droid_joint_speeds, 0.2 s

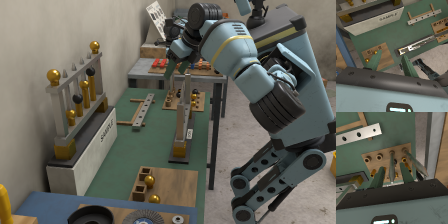R joints 117 66 -89 103 90 -91 36, 490 -384 169, 0 0 -100, 1 -100 0, 43. L joints 151 85 -82 126 -67 91 -166, 380 339 396, 41 -29 -86, -57 -82 0, 56. Torso joints 405. Base. Camera 264 1279 718, 13 -89 -44, -99 -15 0

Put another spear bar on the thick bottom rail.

[-0.13, 0.00, -0.03, 0.00, -0.09, 0.14, 0.00, 0.61, 0.00, 0.00, 0.00, 0.00, 0.00, 0.00, 0.00, 0.49, -0.001, 0.000, 0.000, 0.00]
